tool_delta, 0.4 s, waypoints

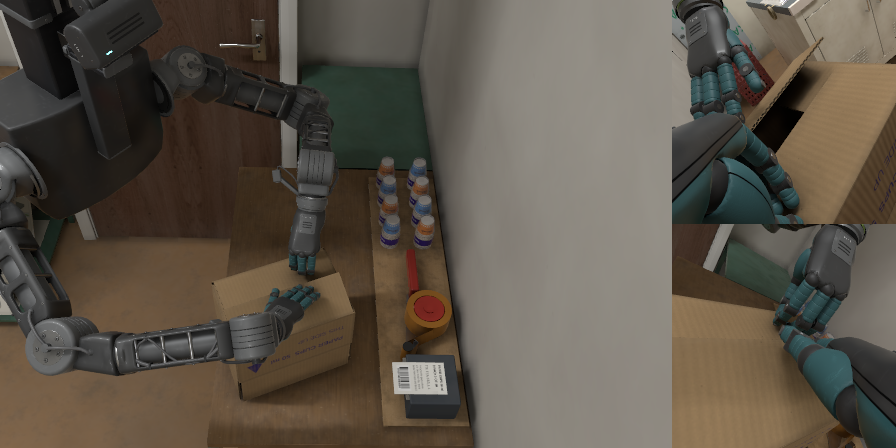R -56 1175 720, 4 99 10, 43 -11 90, 30, tips 56 104 74, 23 144 97, 2 153 102, -17 144 97. L -26 1171 895, -1 100 3, 11 -2 99, 7, tips 16 -36 124, 21 -57 124, 4 -58 125, -12 -60 122. Base. Camera 1398, 3 76 65, 100 -5 0

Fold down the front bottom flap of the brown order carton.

R529523550472505484499t500500500i510499499m504500501 L501501507499500500501t499500499i500499501m500499500r500500500 B500500500
